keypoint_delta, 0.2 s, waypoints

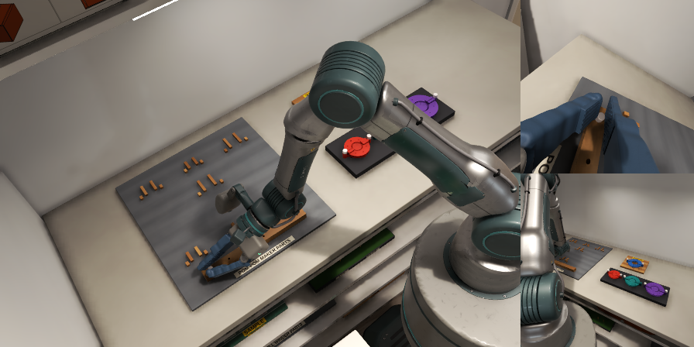R -239 1028 540, -78 49 -40, -55 -22 80, 9. Base. Camera 1074, -9 78 61, 99 11 0

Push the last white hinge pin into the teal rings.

R500488501498499503503501496 B500500500
